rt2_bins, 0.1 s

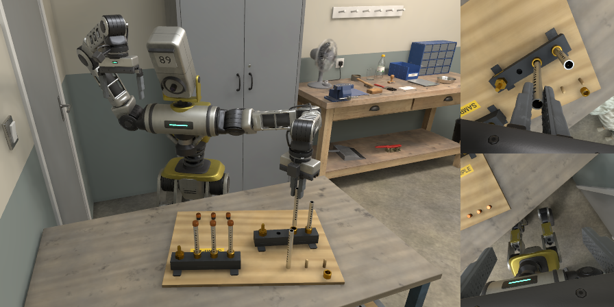R 324 -108 473, 0 0 -100, 0 -100 0, 110. L 413 463 206, 0 0 -100, 53 84 0, 13. Base. Camera 1322 394 770, -89 -14 -43, -15 99 -1

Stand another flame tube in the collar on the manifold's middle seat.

0 128 128 128 128 128 128 0 128 128 126 128 128 128 255 128 128 128
